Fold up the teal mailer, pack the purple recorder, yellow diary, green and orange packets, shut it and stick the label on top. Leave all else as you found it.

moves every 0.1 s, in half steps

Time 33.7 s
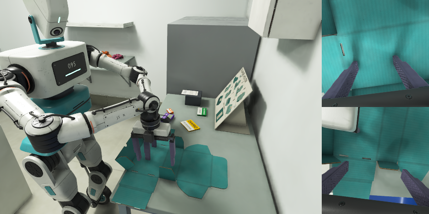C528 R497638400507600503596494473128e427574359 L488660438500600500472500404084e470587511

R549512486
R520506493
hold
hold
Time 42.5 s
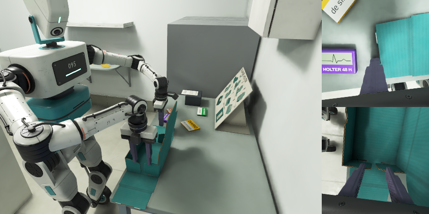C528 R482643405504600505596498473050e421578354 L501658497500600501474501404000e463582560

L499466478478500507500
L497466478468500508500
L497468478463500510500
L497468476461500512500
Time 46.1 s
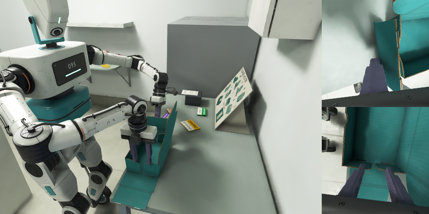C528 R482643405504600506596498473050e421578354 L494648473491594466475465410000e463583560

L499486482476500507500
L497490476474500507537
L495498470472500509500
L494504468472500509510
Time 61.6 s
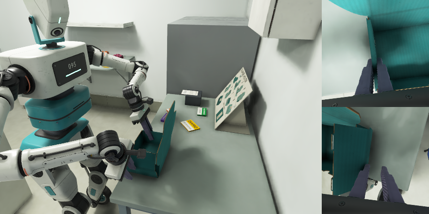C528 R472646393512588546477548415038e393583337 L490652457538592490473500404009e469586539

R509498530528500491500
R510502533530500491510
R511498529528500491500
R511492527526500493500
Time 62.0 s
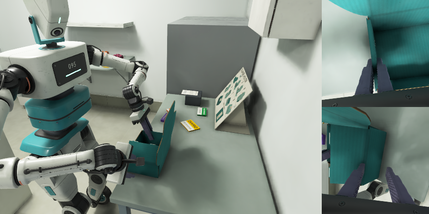C528 R473645400518575564480566427052e390587337 L490652457538592490473500404009e469586539

R511492531516500497500
R512496539504500498500e514498505
R514502541490500496500e518494505
R514510541480500491500
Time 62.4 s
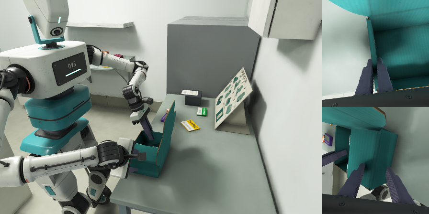C528 R476644407520574564483567428052e392588338 L490652457538592490473500404009e469586539

R509516528470502493500
R505518512462504494495
R502520502460504494500
R500522498460504494487
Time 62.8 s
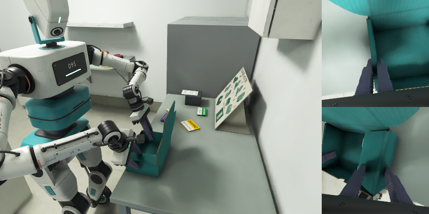C528 R477647410526587541484546413041e397586339 L490652457538592490473500404009e469586539

R498524494458506494500
R496524496460508494490
R496526492460510494500
R494528496462510496494
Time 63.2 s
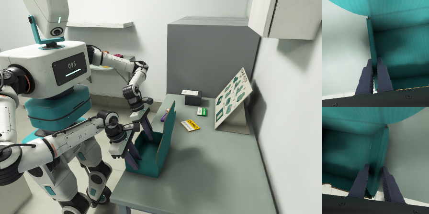C528 R476651408533594511479519404025e404585343 L490652457538592490473500404009e469586539

R494524494466510494500
R496518494472508493490
R496512492488502495475
R497512488502498500500
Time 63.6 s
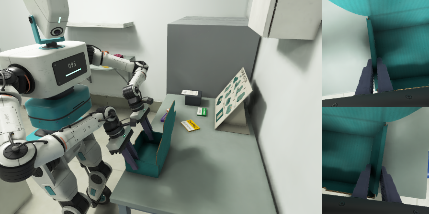C528 R475652408539592497475507403021e409587347 L490652457537592490473500404009e469586539

R497512488502498502500
R497510488494500504500
hold
hold
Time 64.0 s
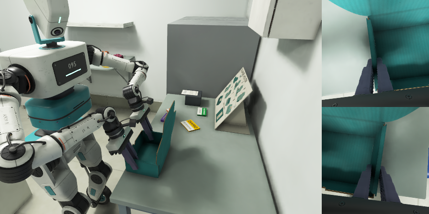C528 R475652408539592497475508403019e408587347 L490652457537592490473500404009e469586539

R498504490502496502500 L500508496502500504519
R498498490506494500500e485484483 L500502492
R496500492494498504500e508490500 L500500492
R496502498482504507500 L500492496
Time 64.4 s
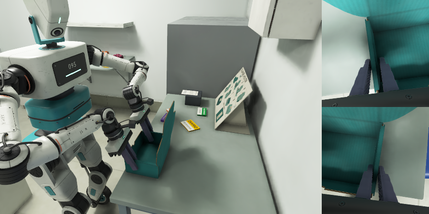C528 R475652406539592499476509403013e407586345 L490652456537593490473501404021e470586537

R498502500484504505500 L496448500500500502500
L490406494498502504472
L492416454491508518500
L498452412484516535500
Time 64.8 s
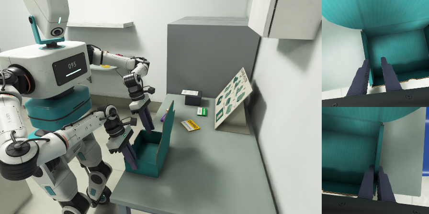C528 R475652406536593492474502403009e411586348 L488638452531594487471496404028e472580536

L504478384480520545500
L504488376476520545500
L498500374478512537500e496510412
L492508375483502529500e491506401
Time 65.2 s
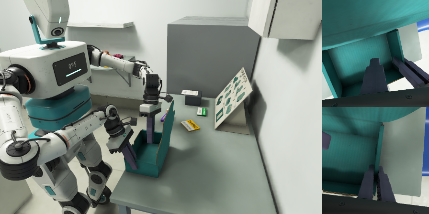C528 R475652406536593492474501403008e411586348 L488635423494595469465469411000e472581518

L484518377487490519500e483508399
R500504498 L480526387492482510500
R500514498 L485530429
R498524498 L495530476498494500500
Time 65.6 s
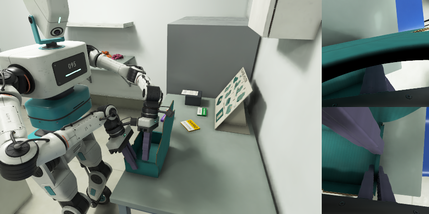C528 R475652406537593492474502403008e411586348 L484640404490593464475463411000e468583499

R496534500498502500500 L504536500
R494544500496502502500 L504540502
R494544500 L504546500
L502554498
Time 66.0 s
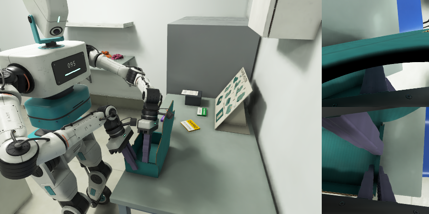C528 R475652406537592491474501403009e411587348 L484642404490592462476460411000e468585500

R494540500 L504556500
hold
hold
R498520500500502504523 L504526500
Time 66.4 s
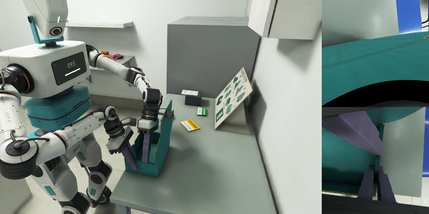C528 R475652406538592491474501403009e411587348 L484642404490592461475460412000e468586500

R500500500 L504496504
R496480500 L505472514
R492464502 L503452526
R492472502498500500500 L499464522
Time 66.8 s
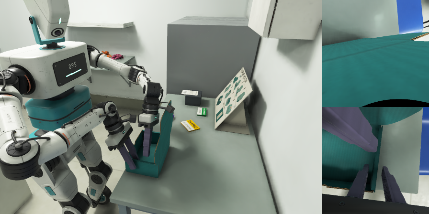C528 R474648407536593490473500404032e411586348 L485635408490593463476462411000e469583503

R498492500 L500488508
hold
hold
hold
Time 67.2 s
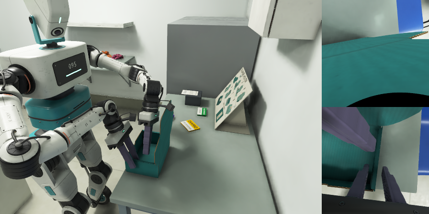C528 R474647407536593490473500404032e412585348 L485635408490593464476462411000e470582504

L500502500
hold
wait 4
R498500500 L498500502e504492502
hold
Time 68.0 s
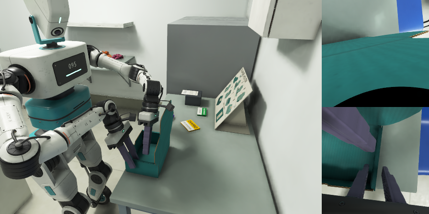C528 R473647407536593490473500404032e412585348 L485635408490593464476463411000e470582504

R498500498
hold
hold
R500456500504500502500e506470494
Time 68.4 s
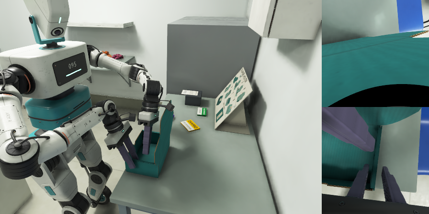C528 R473647406535593490473500404032e411585348 L485635408490593464476462411000e470581504

R502416490506502508500e509450488
R506422456509502520500e495452482
R508452422514502535500
R505474400512500539500
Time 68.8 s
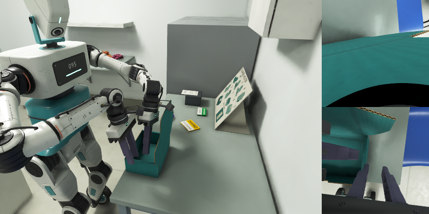C528 R474633397522598496472502404032e410575344 L485635408490593464476462411000e470582504

R499486396506496534500
R500496388503500524500 L494500502
R495506400503500520500
R497508438
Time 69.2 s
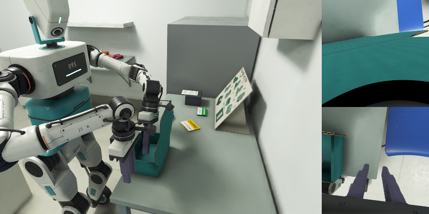C528 R474632373500600501474501404032e406573341 L485635408490593464476462411000e470581504

R501504480 L502500510500498500540
R500500498498500500500 L501494556504490500540
L501486604508478498540
R500500502 L508486629512468499540
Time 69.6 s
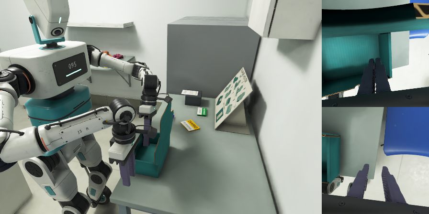C528 R474632372500600500474500404032e406572340 L485633423495594466486466407014e472582515

L514492631516464497540
L520498629518458497540e500486590
L526502629518452497540e494486586
L530508630518448499521e488488582
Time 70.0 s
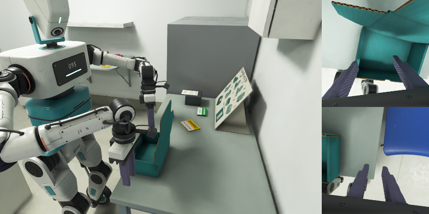C528 R474632372500600500474500404032e406572340 L489632447506597476512476404084e472580536

L532512628516444501500
L534518628514442505500
L538522626512442507500
L538526624509444510500
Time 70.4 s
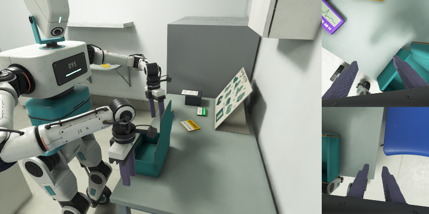C528 R474632372500600500474500404032e406572340 L496636475511599490552486416085e467580553

L536530622507446512500
L538532620507448512500e471494555
L538534620507452512500e474488549
L540532620506460510500e474496541
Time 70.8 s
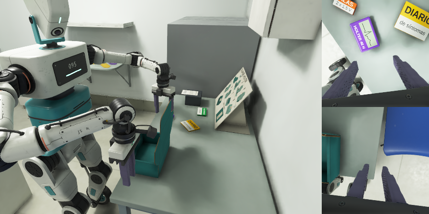C528 R473632372500600500474500404032e406572340 L505642501503600497581496442085e460579565

L539530612506470508500e474500535
L523518569504484504500e487494519
Le496494508
L502498500
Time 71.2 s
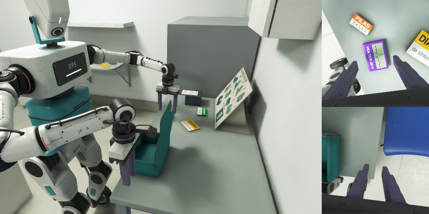C528 R473632372500600500474500404032e406573340 L510646517500600500589500454085e457578570

hold
L500506500500498500500
L502532500500492500500
L506560500500486500500
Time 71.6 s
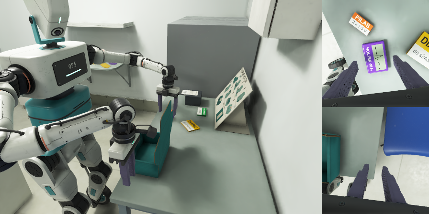C528 R473632372500600500474500404032e406572340 L510651517500600500591500458085e457579570

L504564500
L502552500
L500530500500500498500
L500510500
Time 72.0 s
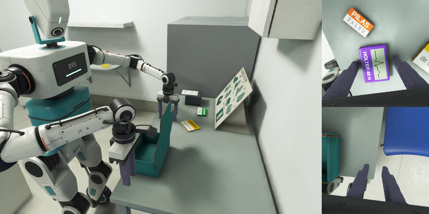C528 R474632372500600500474500404032e406572340 L511660517500600500592500461085e456583568

hold
L500498500500500500460
hold
hold
L500500500
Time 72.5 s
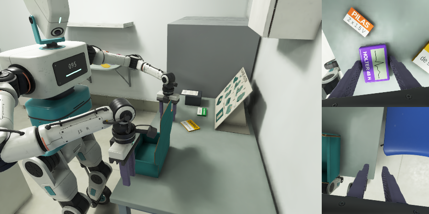C528 R474632372500600500474500404032e406573340 L511660517500600500592500461060e456583568

hold
hold
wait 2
L487460469498518498500
L473424435494538498500
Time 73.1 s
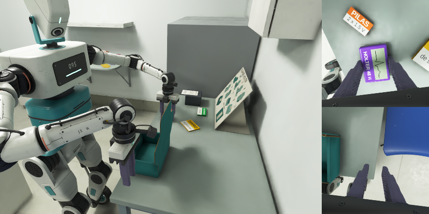C528 R474632372500600500474500404032e406573340 L510657515500600499590499456059e457583568

L462418408492550496500
L457436396492558496500
L455450390492562496500e530490459
L453456388494562496500
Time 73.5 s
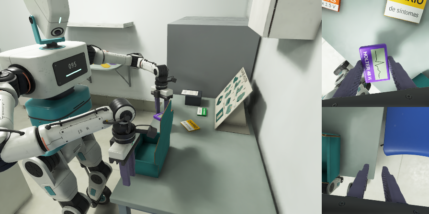C528 R474632372500600500474500404032e406572340 L501642493503600493564493423059e461580563

L454460386498562494500
L456464382500562494500
L462472378504562498500
L468480376508560500500
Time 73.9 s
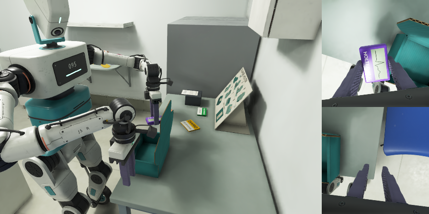C528 R474632372500600500474500404032e406572341 L491635467502600493521492403059e470579544

L476490375508554500500e527484367
L482500373508548498500e513482364
L488510371506542500500e499484362
L494518380504536500500
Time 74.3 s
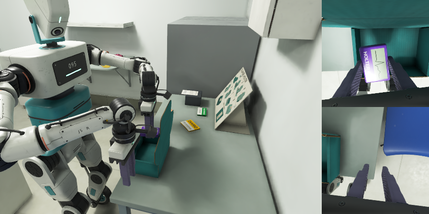C528 R474632372500600500474500404032e406572341 L487635440499600500484500401059e473575513

L498514426500520498500
L499504476498506498500
hold
L502500502
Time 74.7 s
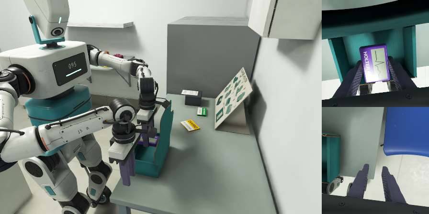C528 R474632372500600500474500404032e406572341 L487636430500600500474500403059e472575504

L502506500
L502538500
L500572500
L498586500
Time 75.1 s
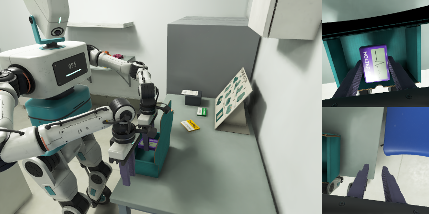C528 R474632372500600500474500404032e406572340 L487644430500600500474500403059e471579503

L500582500
L500566500
L500544500500500498515
L500520500
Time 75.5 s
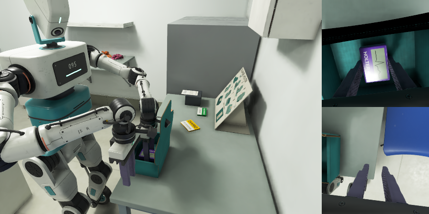C528 R474632372500600500474500404032e406572340 L487659430500600500474500403059e468586503

L500506500500500500500
hold
hold
hold
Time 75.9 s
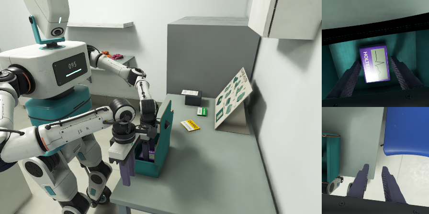C528 R474632372500600500474500404032e406572340 L487660430500600500474500403074e468587503

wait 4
L502498502
hold
hold
hold
